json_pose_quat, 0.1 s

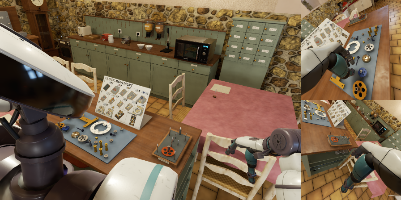R 495 -455 251, 0 0 -100, 87 50 0, 119, tips 21 -14 152, 30 130 154, 6 130 155. L 665 569 126, 1 -1 -100, -47 88 -1, 15, tips 21 -41 153, 34 -76 154, 9 -76 154. Base. Camera -108 -245 837, 83 25 -50, 30 -95 3
{"right": {"position": [0.495, -0.455, 0.251], "rotation": [0.001, -0.501, -0.866, 0.002], "gripper": 0.119, "thumb": [0.021, -0.014, 0.152], "index": [0.030, 0.130, 0.154], "middle": [0.006, 0.130, 0.155]}, "left": {"position": [0.665, 0.569, 0.126], "rotation": [0.004, -0.240, 0.971, -0.006], "gripper": 0.015, "thumb": [0.021, -0.041, 0.153], "index": [0.034, -0.076, 0.154], "middle": [0.009, -0.076, 0.154]}, "base": [0.000, 0.000, 0.000]}

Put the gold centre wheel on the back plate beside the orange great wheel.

{"right": {"rotation": [0.001, -0.501, -0.866, 0.003]}, "left": {"position": [0.664, 0.618, 0.107], "rotation": [0.001, -0.244, 0.970, 0.003], "index": [0.034, -0.077, 0.155]}}
